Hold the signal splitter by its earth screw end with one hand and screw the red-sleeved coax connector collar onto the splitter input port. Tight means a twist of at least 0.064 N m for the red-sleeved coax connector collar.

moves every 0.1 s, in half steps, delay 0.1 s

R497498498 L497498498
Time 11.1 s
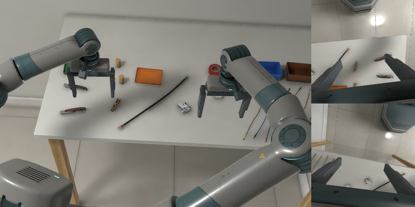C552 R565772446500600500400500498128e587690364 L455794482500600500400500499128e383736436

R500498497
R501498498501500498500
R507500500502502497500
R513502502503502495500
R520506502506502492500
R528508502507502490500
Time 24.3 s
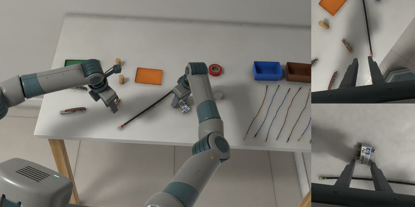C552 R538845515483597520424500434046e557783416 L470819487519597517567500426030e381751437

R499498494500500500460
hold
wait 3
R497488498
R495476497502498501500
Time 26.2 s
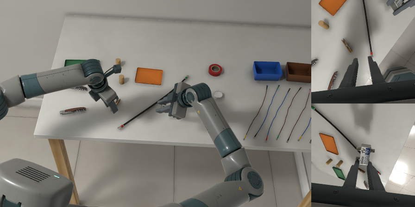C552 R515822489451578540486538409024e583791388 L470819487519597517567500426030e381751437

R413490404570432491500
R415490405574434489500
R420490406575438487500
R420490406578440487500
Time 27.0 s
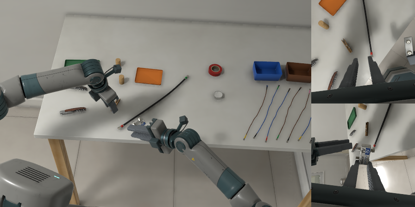C552 R488819459427548549544587479024e592798362 L470819487519597517567500426030e381751437

R423492408586460480500 L505508493
R424492410587462478500e501514461 L515520489
R426496411588466477500e497518463 L524538483
R429498413591470476500 L532554479
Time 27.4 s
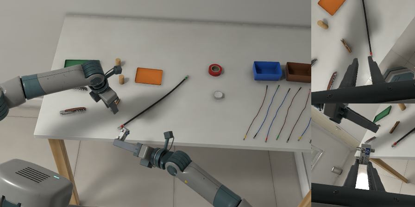C552 R476818444420533550553578533024e592802353 L471821486519597517567500426030e382752437

R433504415590474473500 L535566475e532534496
R435508419587476474500 L531570478
R440512426582480475500 L520566485
R446512435573484476500 L513558489
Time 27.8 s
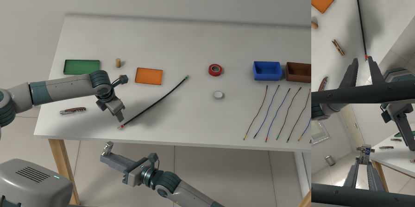C552 R465819430416518551553542574024e590807346 L477831483519597517567500426030e386757436

R457510447558488480500 L505544496
R469506461545492485500e486522485 L502530497
R480504476526494491500e493512493 L500516497
R491500489
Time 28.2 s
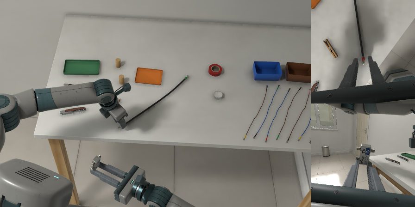C552 R458821421414510549550505587024e587813341 L479840482519597517567500426030e389762435

hold
hold
hold
hold
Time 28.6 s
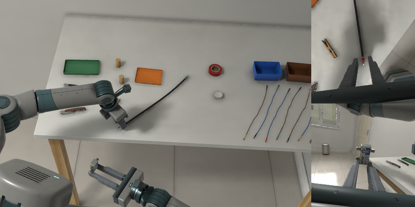C552 R457821420413509548549500587024e586813341 L479841482519597517567500426030e389763435

hold
L498496496
R498500499 L496496495
hold
L497496498
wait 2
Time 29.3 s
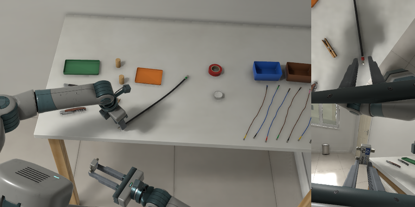C552 R457821420413509548549500587024e586813341 L478840482519597517567500426030e388763435

L498500499500502500500
L498504499
L498510499502502501500
L500512500
L500514500502502501500
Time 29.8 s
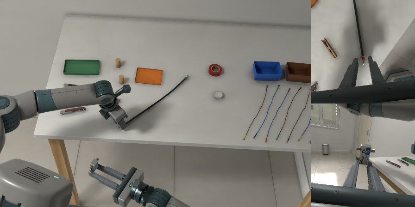C552 R457821420413509548549500587024e586813341 L478841482519597517566500425030e389763435

L500512500
L498512499
L497512498
L497512498
